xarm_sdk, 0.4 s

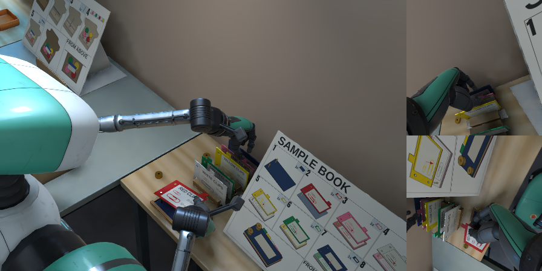R 481 29 74, 53 81 -27, 12 -38 -92, 0, tips 15 40 124, 21 54 125, 4 51 125, -13 48 121, -28 50 109. L 669 50 112, 14 -17 -98, -99 -7 -13, 6, tips 15 -32 124, 16 -62 125, 6 -43 74, -10 -40 66, -21 -39 60. Base. Camera -54 -510 1000, 52 52 -68, 73 -68 4
right.set_servo_cartesian([481.3, 28.7, 73.7, -106.4, -17.2, -28.2])
right.set_gripper_position(0)
right.move_thumb(15.1, 39.8, 123.9)
right.move_index(21.0, 53.6, 124.7)
right.move_middle(3.6, 50.8, 125.2)
right.move_ring(-12.5, 48.2, 121.3)
right.move_little(-27.8, 49.8, 109.4)
left.set_servo_cartesian([668.7, 49.8, 112.1, -172.6, -10.4, -87.3])
left.set_gripper_position(54)
left.move_thumb(15.0, -31.6, 124.2)
left.move_index(15.6, -62.2, 125.3)
left.move_middle(6.4, -43.4, 74.3)
left.move_ring(-10.1, -40.2, 65.8)
left.move_little(-21.5, -39.3, 59.5)
base.move(0.0, 0.0, 0.0)

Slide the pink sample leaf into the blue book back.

right.set_servo_cartesian([481.9, 27.8, 65.0, -108.2, -19.3, -27.2])
right.move_thumb(14.4, 49.9, 120.4)
right.move_index(20.5, 47.3, 122.2)
right.move_middle(3.9, 47.8, 123.8)
right.move_ring(-13.1, 47.3, 121.4)
right.move_little(-27.7, 49.8, 109.4)
left.set_servo_cartesian([668.4, 50.2, 92.5, -172.5, -10.4, -87.3])
left.set_gripper_position(51)
left.move_thumb(15.0, -32.5, 124.2)
left.move_index(15.6, -61.3, 125.3)
left.move_middle(6.4, -43.3, 74.3)
left.move_ring(-10.1, -40.1, 65.8)
left.move_little(-21.2, -39.1, 59.0)
base.move(0.2, -0.2, 0.0)
